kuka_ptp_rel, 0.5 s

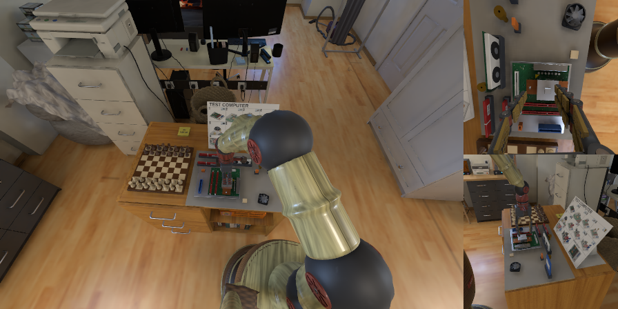R joints -36 14 45 88 0 32 -66, 462 310 110, 1 0 -100, -98 -22 -1, 64. Torso joints 226. Camera 44 208 965, 54 10 -83, 18 -98 0

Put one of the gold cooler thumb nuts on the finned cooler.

PTP_REL {A1 4.44, A2 11.78, A3 -8.13, A4 -14.89, A5 0.13, A6 11.24, A7 -48.61}
GRIP(38.4)
